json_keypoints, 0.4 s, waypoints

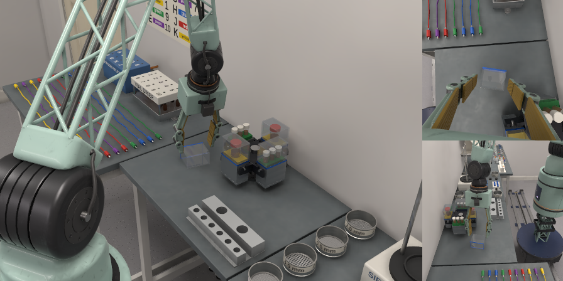R 602 458 83, 6 26 -96, 97 -22 0, 89. Camera -90 -620 913, 48 69 -54, 82 -57 1
{"arm": {"points": [595.6, 426.9, 198.8, 549.3, 469.8, 83.1, 655.6, 445.5, 82.9]}}

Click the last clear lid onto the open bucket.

{"arm": {"points": [597.7, 427.9, 157.1, 551.6, 471.0, 41.3, 658.3, 446.0, 41.4]}}
